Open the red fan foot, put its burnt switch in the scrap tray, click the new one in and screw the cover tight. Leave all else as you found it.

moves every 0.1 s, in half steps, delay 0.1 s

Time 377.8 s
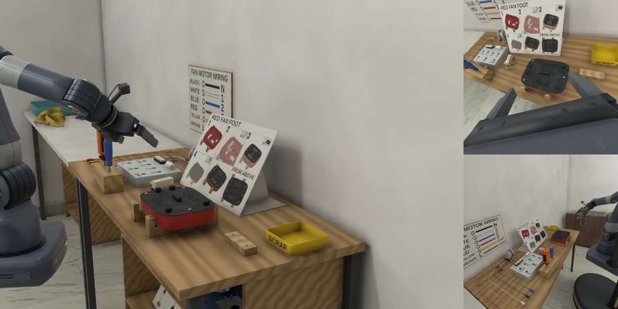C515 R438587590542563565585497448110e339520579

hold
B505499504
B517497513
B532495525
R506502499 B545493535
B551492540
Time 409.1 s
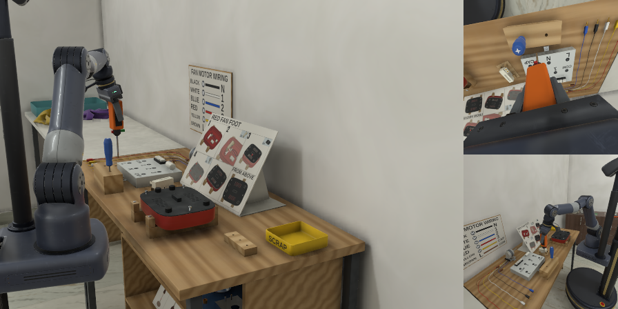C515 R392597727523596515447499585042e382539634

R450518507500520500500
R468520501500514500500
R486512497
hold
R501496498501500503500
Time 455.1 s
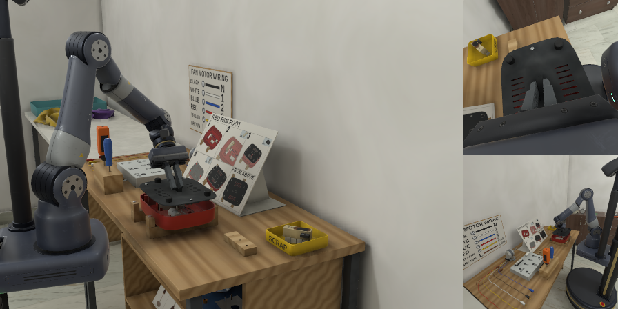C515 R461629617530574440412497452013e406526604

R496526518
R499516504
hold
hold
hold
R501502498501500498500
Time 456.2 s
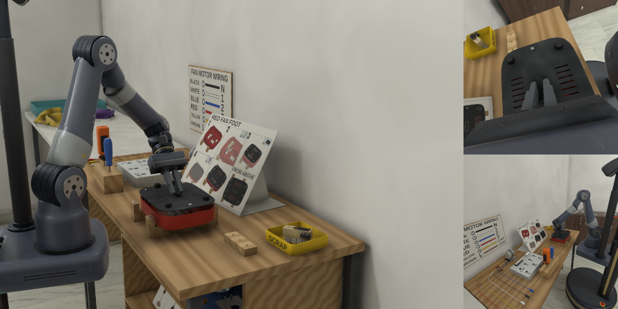C515 R460634620531574441412499452013e408527608

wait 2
R501502498
hold
R499502497
hold
R499500497
R501500498
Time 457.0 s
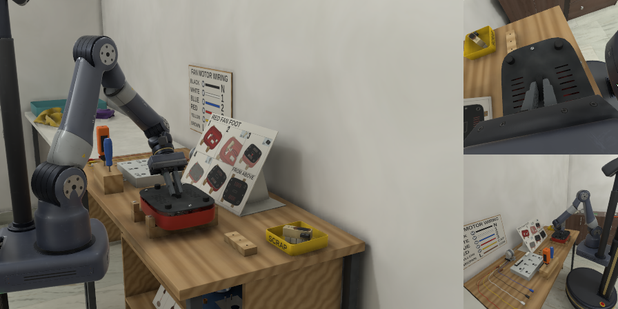C515 R460634620531574441412499452013e408528608

R501502498
hold
hold
R498502499
R498504499
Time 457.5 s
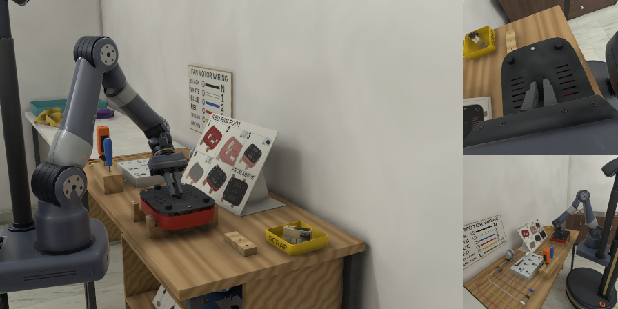C515 R460635620531574441412499452013e409528609

R501504498
hold
hold
hold
R499502497
R501504498
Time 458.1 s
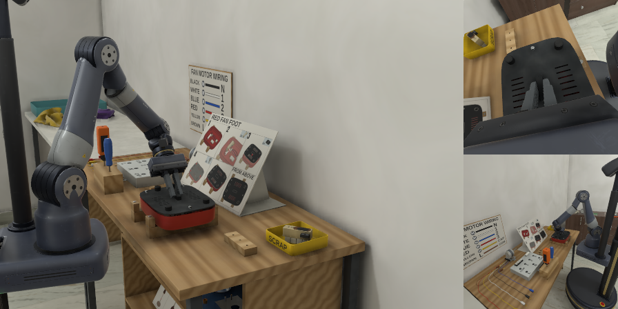C515 R460636620531574441412499452013e409528609

R501506498
R501506498500500500523
hold
R499502497
hold
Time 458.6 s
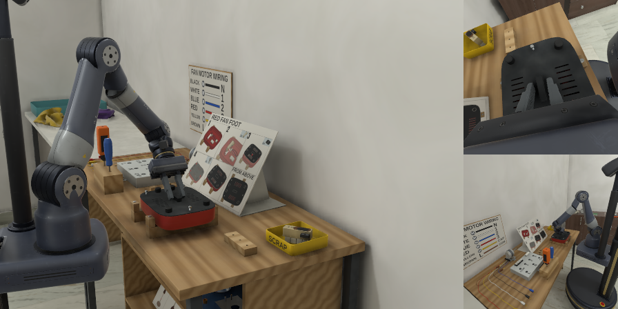C515 R460638620531574441412499452036e410529610

hold
R501480498
R500454500502502501528
R496432501507510498500
R492416504512518496500
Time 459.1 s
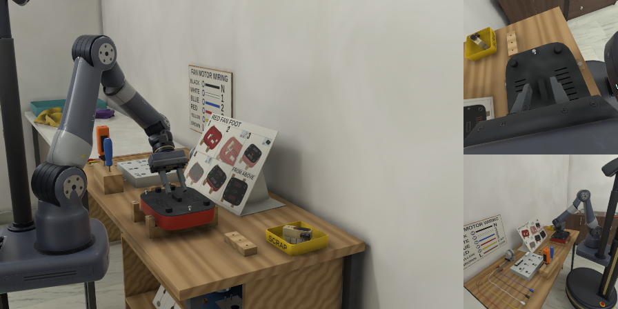C515 R460629620530575441411500455050e406526605

R488406510517522495500
R480402520519526494500
R471404534519528494500
R462416546519528494500
R453432559519528494500
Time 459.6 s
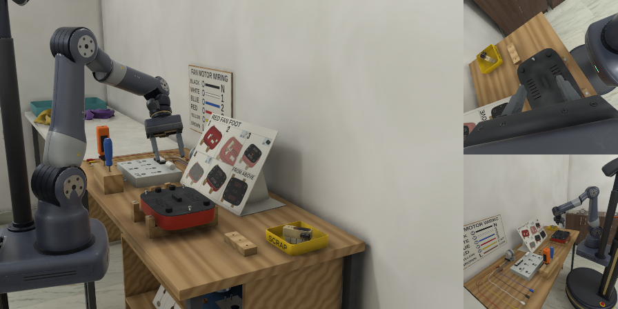C515 R454604628521584449403512479064e397521593

R445448569521530495500
R441468574521530495500
R440484578522530493500
R442496577522530493500
R442502577521532495500
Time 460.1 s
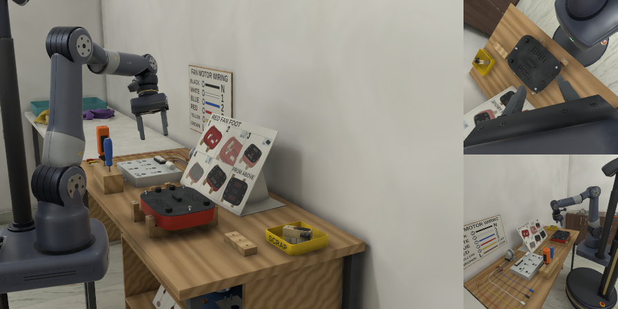C515 R438595649515591462402520509064e395522596

R443504575521530495500
R443504575523530496500
R443502573523530496500
R446502572521530495500
R445504574522530493500
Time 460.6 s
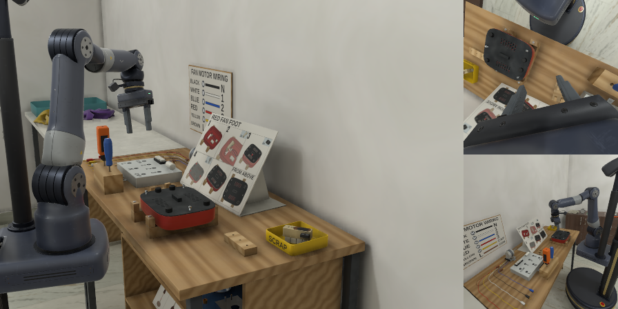C515 R423596670512596476411521540064e394523603

R445502576524530494500
R444500577523530496500
R444500577521530495500
R440502582522530493500
R437500584524528494500
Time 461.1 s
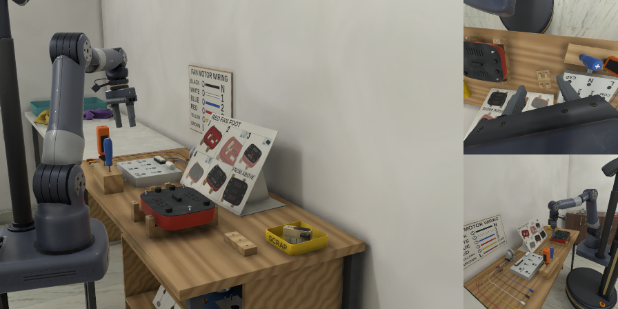C515 R408596692514599492428516568064e390526613

R437500584523528496500
R437500584521528495500
R436500587519526494500
R439498586519524494500
R444498577518522496500
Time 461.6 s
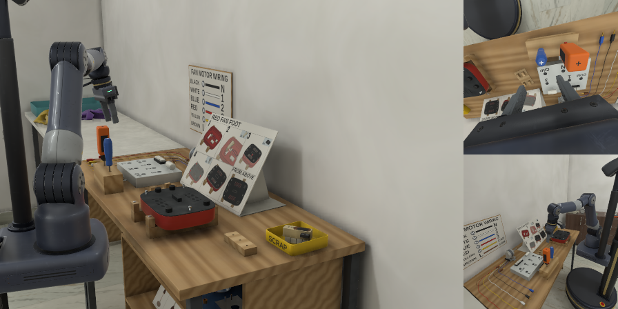C515 R391596716520598506449505586064e383534627

R453498564514518497500
R463500548510512497500
R474500535
R487498517
hold
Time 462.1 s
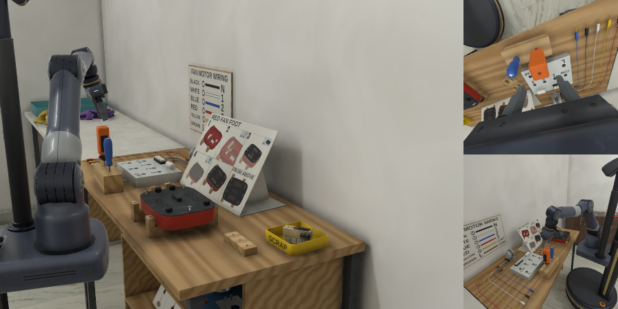C515 R382596729524597511457500590064e379542637

hold
hold
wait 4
R503522499
R503548499500502500500
R503566497499504502500
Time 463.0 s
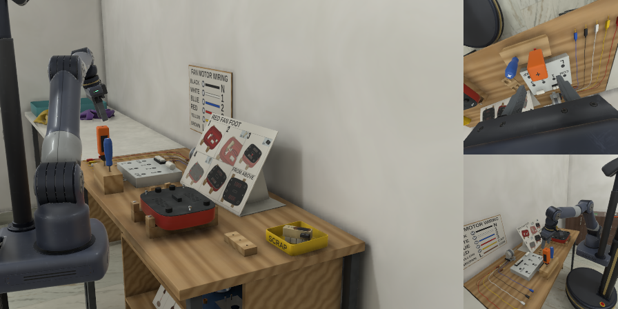C515 R382600729524597511457500590064e378543638

R503572497
R503572499500502500500
R503566499
R501550498
R501534498502500501460
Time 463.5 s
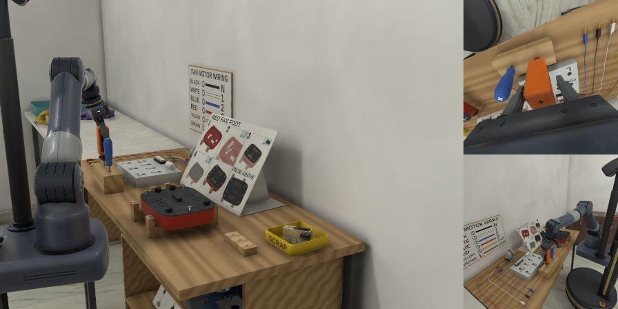C515 R382617729523597510459500591064e378544639

R501518498502500501460
R501506498500500500460
R501500498500500500460
R501498498500500500460
R501498496500500500490
